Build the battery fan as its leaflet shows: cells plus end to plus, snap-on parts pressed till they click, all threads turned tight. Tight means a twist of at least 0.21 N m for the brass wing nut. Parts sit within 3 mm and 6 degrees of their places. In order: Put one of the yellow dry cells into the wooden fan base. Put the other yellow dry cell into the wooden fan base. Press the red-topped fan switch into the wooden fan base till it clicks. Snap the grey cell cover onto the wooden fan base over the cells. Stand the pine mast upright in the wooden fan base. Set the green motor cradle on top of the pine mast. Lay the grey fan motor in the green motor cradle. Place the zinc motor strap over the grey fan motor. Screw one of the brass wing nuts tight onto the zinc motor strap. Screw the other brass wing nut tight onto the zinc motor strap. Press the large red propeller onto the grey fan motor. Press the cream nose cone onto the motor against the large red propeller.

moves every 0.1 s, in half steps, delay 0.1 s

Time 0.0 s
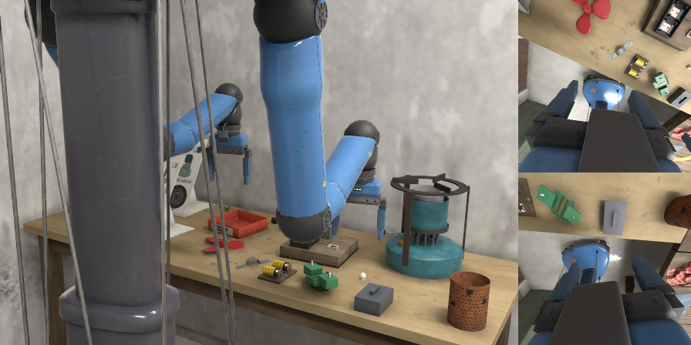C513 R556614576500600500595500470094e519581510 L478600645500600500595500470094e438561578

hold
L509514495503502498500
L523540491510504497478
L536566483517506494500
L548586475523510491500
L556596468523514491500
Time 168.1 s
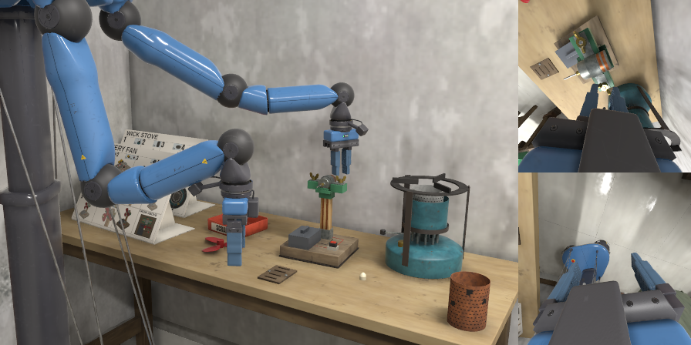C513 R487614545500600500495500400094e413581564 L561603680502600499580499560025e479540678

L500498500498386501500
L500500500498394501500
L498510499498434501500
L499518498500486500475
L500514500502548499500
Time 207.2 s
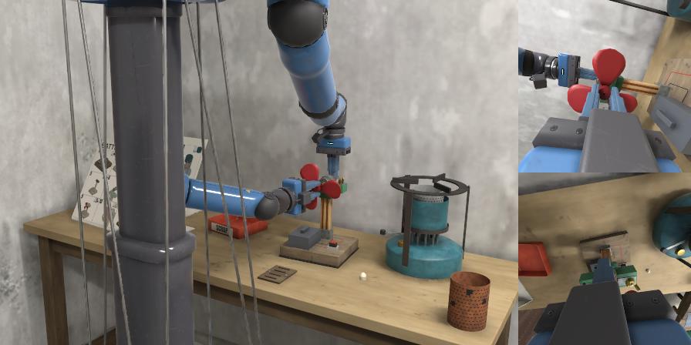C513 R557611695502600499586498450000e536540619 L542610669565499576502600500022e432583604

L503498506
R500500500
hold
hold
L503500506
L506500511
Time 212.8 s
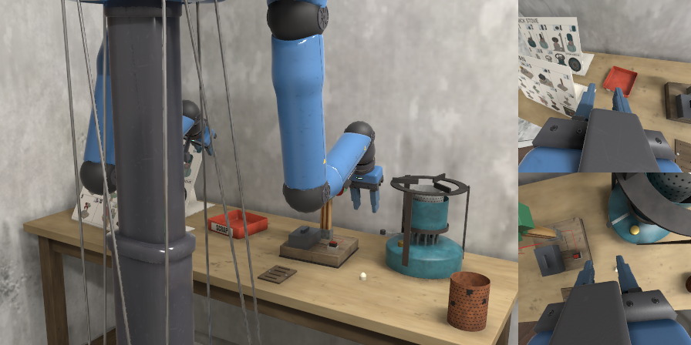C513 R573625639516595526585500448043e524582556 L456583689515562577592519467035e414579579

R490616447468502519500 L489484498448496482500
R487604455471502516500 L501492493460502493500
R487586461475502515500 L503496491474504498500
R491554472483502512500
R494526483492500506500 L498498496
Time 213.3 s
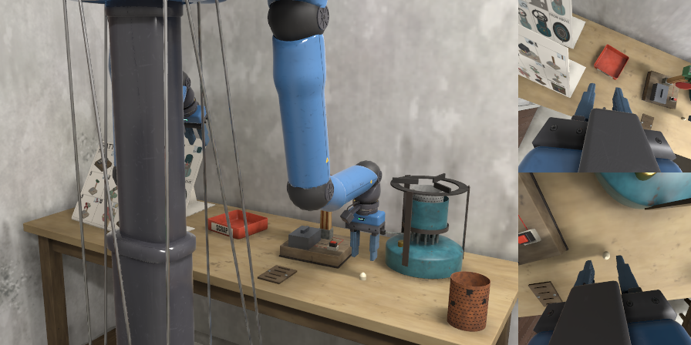C513 R571651627501600502584500446043e527581560 L455580688521581555593500464035e424582596

R495508490496500502500 L497498497499500501500
hold
hold
hold
L501500501
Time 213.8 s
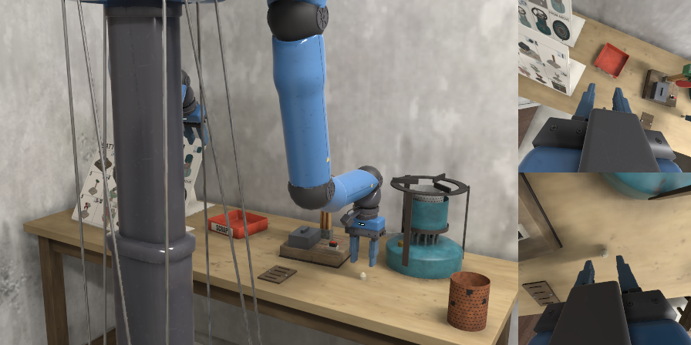C513 R570652626500600500584500446043e527581560 L455580688521582554593500464035e424582596

hold
hold
R500502500
R501520501
R503538503500498500500
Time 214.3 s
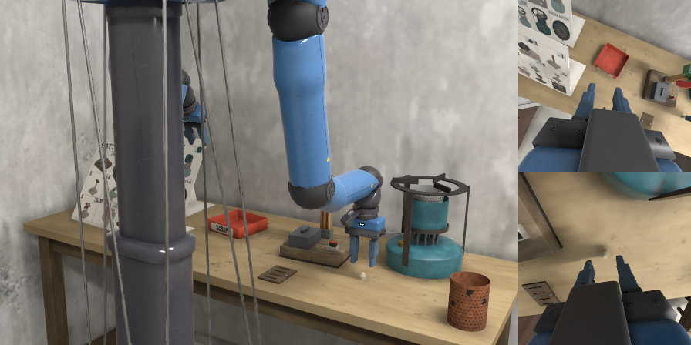C513 R570654626500600500584500446043e527581560 L455580687521581554593500464035e424582596

R503544503
R501540501
R500528500
R500514500
R499506499
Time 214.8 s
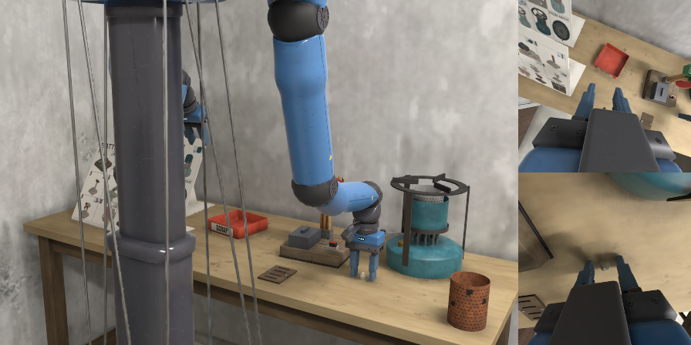C513 R571663627500600500585500447043e529580563 L455580688521582554593500464035e424582596

hold
hold
R500498500500500500460
R500500500500500500460
R500500500500500500460
R500498500500500500460
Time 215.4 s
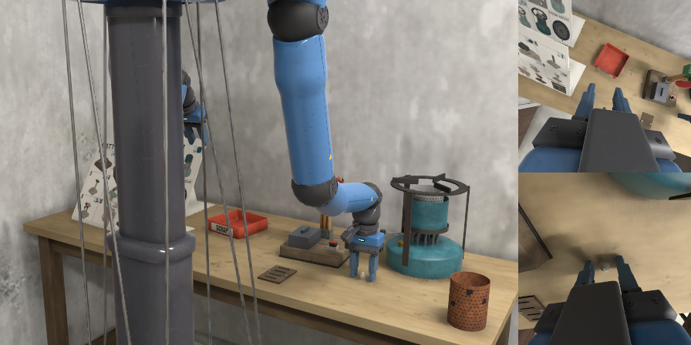C513 R570664626500600500585500447033e529580563 L455580688521582554593500464035e424582596

hold
R500500500
hold
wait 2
R500472497501500499500 L530502509500506497465
R501448487500496494500 L564504519498514496500
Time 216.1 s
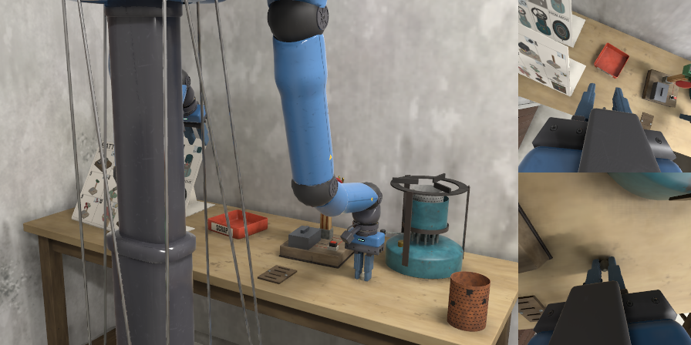C513 R571663626500600500585500447017e528580562 L456580688521581554593500463035e425583598

R503460450496486475500 L591508528496518493500
R509478418492476456500 L610512535494520492500
R519482424490468447500 L619514535493522493500
R528478450487460444500 L623516533490520493500
R533470485484456444500 L623520533486516495500
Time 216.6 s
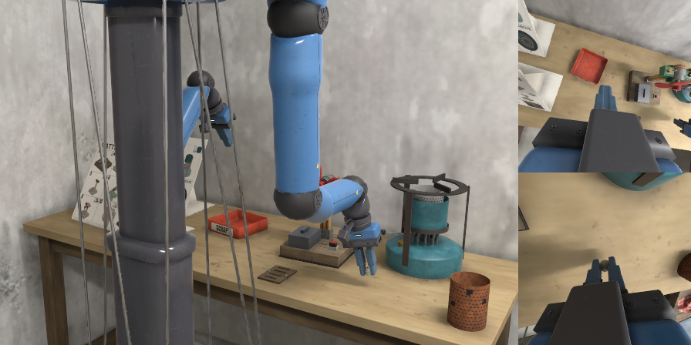C513 R574653612534594498588468466017e516583542 L484584696535583544585492447000e434581616

R537462516486456445500 L621522534483514495500
R531454534487454447500 L621526534480512498500
R518450545486452448500 L621528526477510498500
R506444552487450449500 L621530515473508499500
R495440558489450451500 L619532505470506502500
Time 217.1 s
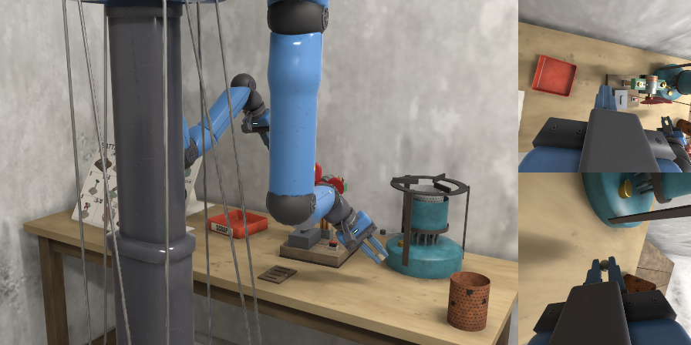C513 R581641619574566512565425510017e515582537 L518591705541588523578480441000e452573635

R481440564487450452500 L616532491468504502500
R470444567489450454500 L613532479465502505500
R456444571489450454500 L600530473465500508500
R441444574487450452500 L584526469464496510500
R427448574487448452500 L554518471472496509500
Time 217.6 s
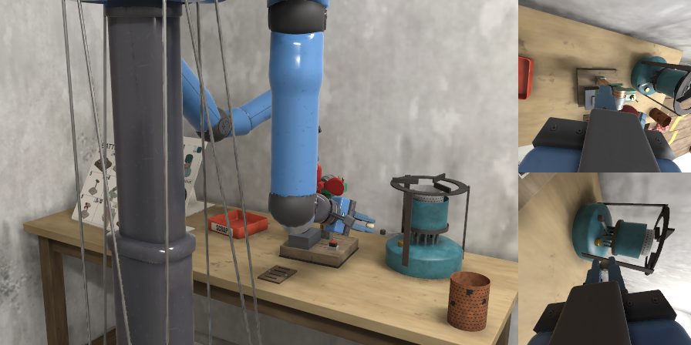C513 R572625638583532545513410541017e516582535 L548600700535593492578466448000e474554649

R415452573490448452500 L526506481483498506500
R400454568490448452500 L508502491492498503500
R392460563490450452500
R401470555490456458500 L499500499
R422480551493464466500
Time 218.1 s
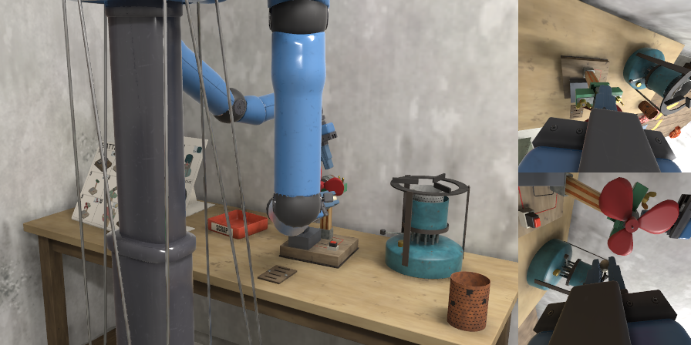C513 R546613657561505579452423542017e518582536 L554602697531593482581464454000e478548652

R462490538497478480500
R497496527
R508498515500498500500
hold
L499498499
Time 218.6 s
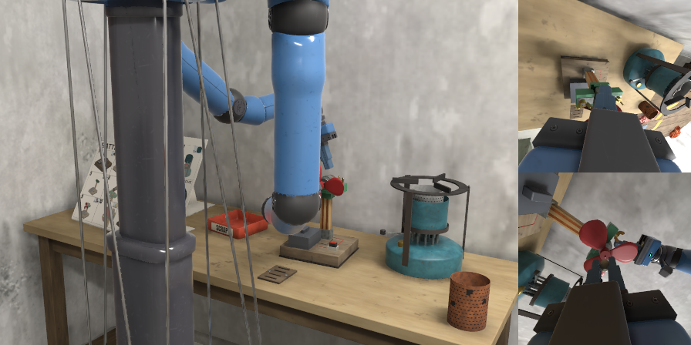C513 R540611665550500587437431536017e517583539 L554602697531593482581464454000e478548652

hold
hold
hold
hold
R505498510 L504516498
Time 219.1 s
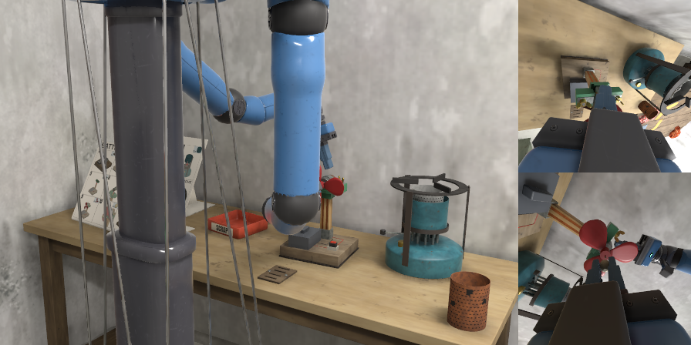C513 R540611665550500587438431536017e517583539 L554603697531593482581464454000e478548652

R508498518499498501500 L507532496499500501500
R509498520 L510534493
R508500518 L511530494
R508500515 L507524496
R506500511 L504512498
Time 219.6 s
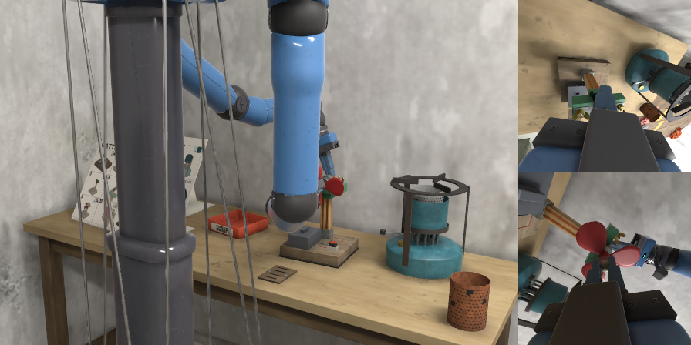C513 R542611669549501587438431536017e517583543 L556611695530593481581464454000e480546652

R505498510 L501504499
R505498510
R503500506
hold
hold
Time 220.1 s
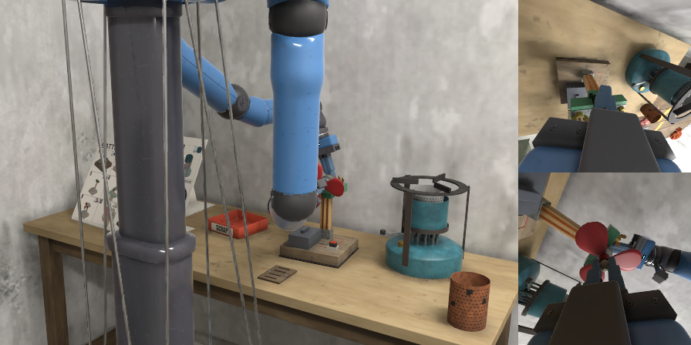C513 R543610671549501587438431536017e517583545 L557611695531593482581464454000e480546652

hold
R503500503 L498500496
R506498508 L496500493
R506498511 L494500489
R508498515 L492502485
hold
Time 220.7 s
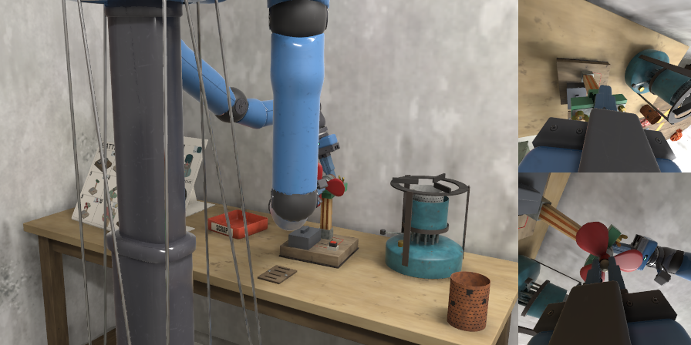C513 R543611672549501587438431536017e517583546 L556611695532593484581464454000e479548651

hold
hold
R503496508 L497504492
R499496501 L500504497
R497496497 L504504504
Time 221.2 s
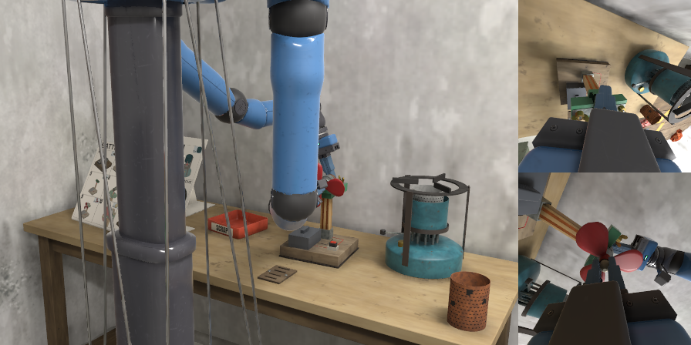C513 R543611672549501587438431536017e517583546 L557611695531593483581464454000e480547651

R496496493 L505496510
R494498492 L492474509
R494498492 L482456505
R496496493 L482458502
L487470499
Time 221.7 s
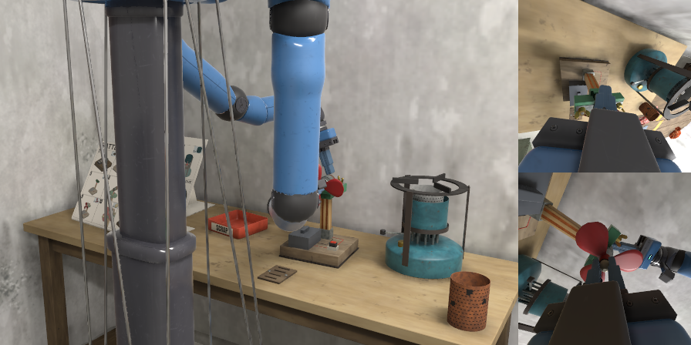C513 R542611670549501587438431536017e517583544 L555604697531593482581464454000e479547652

R499498499 L493486499
hold
hold
hold
hold
R503498503500498500500
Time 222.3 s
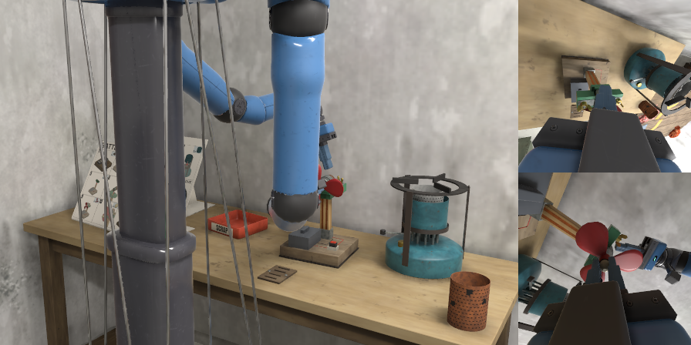C513 R542611670549501587438431536017e517583544 L554602697531593482581464454000e478548652

R507498507500496500513
R506498505
hold
hold
hold
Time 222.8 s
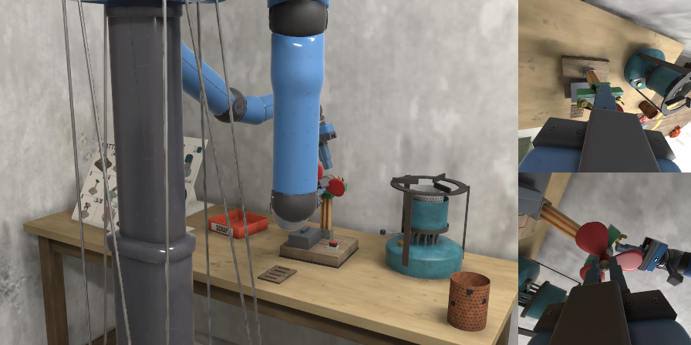C513 R543610671548501588437431535030e517583544 L554602697531593482581464454000e478548652

hold
hold
hold
R488500478 L485490505514502491500
R480498454501500501500 L468480508528504482500
R497486445506506511500 L443472502531504482500
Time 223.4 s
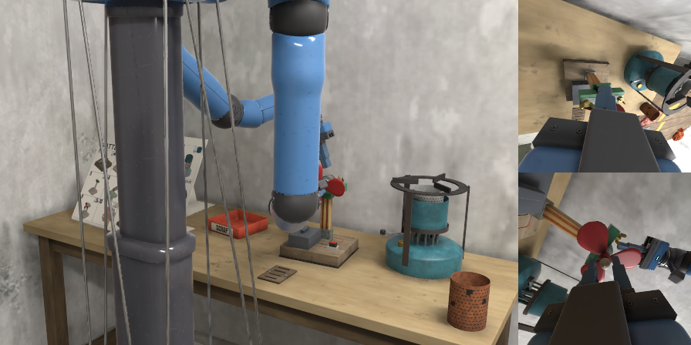C513 R541611667548502588438430535030e517583539 L551601698537593491578464449000e472556648

R522472447511512524500 L429464497532502483500
R538468448515516531500 L420464491533500485500
R558464439520520540500 L405462490535500489500
R573458428524526553500 L391458488534498493500
R574456421527528556500 L382456482531496496500
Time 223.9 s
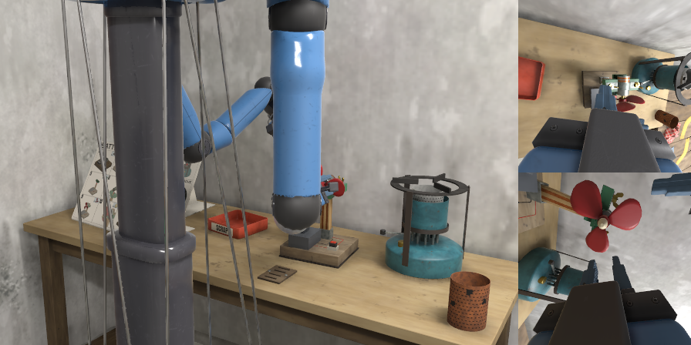C513 R554601650561507579472409530030e516581525 L526590696548586519574473438000e451575631

R570458420530530556500 L379456480530492498500
R567460420530532556500 L376458480525490499500
R565462419530532553500 L373462480521488504540
R564468420531536551500 L375466481519484506540
R565472422531540549500 L374472483516482507540
